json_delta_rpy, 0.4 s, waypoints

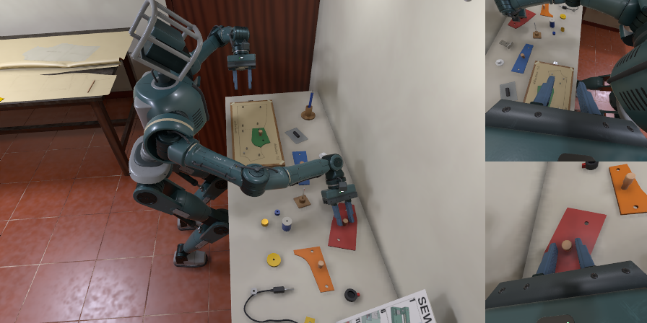R 632 -426 23, 16 -71 -69, -97 -23 1, 34. L 314 70 281, -2 -73 -68, -100 4 -1, 44. Base. Camera 277 -1022 979, 1 69 -72, 100 -6 -5

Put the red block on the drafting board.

{"right": {"position": {"x": 0.7, "y": -0.4, "z": -3.1}, "rotation": {"roll": 0.0, "pitch": 0.0, "yaw": 0.1}, "grip": 0.00}, "base": {"forward": -0.2, "left": -0.1, "turn_left": 0.0}}
